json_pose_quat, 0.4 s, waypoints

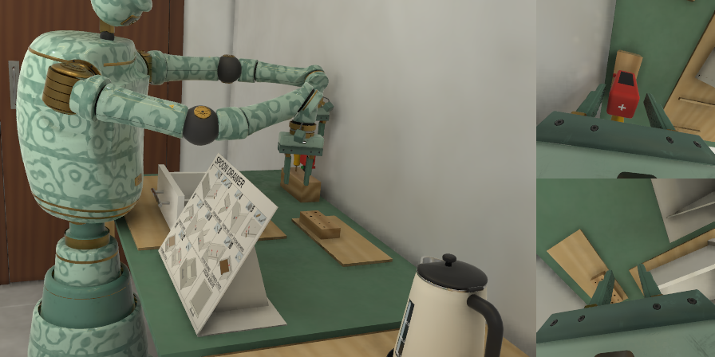R 595 -66 204, -3 -2 -100, -98 -20 3, 41. L 610 421 203, -1 1 -100, -90 -44 0, 68. Base. Camera 646 -1570 644, -8 96 -28, 99 10 7
{"right": {"position": [0.595, -0.066, 0.204], "rotation": [0.016, 0.775, -0.631, -0.006], "gripper": 0.041}, "left": {"position": [0.610, 0.421, 0.203], "rotation": [0.004, -0.849, 0.528, 0.006], "gripper": 0.068}, "base": [0.000, 0.000, 0.000]}

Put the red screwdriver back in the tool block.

{"left": {"position": [0.610, 0.422, 0.253], "rotation": [0.004, -0.849, 0.528, 0.007]}}
